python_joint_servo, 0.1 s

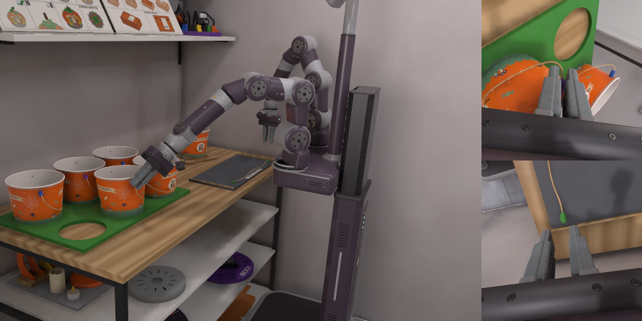R joints 22 7 14 131 0 29 71, 309 -291 120, 0 0 -100, 100 -6 0, 22. L joints 41 -2 74 59 -69 9 -6, 447 570 138, 44 58 -69, 31 62 72, 10. Torso joints 686. Base. Camera -344 1665 628, 36 -89 -29, -92 -39 6
right.servo_j([0.389, 0.116, 0.240, 2.279, -0.005, 0.504, 1.245])
right.gripper.move(0.022)
left.servo_j([0.719, -0.041, 1.298, 1.027, -1.200, 0.155, -0.106])
left.gripper.move(0.010)
torso.move(0.686)
base.move(0.000, 0.000, 0.000)

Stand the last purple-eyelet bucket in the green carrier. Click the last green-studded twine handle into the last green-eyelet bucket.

left.servo_j([0.731, -0.047, 1.332, 1.003, -1.215, 0.146, -0.099])
left.gripper.move(0.000)
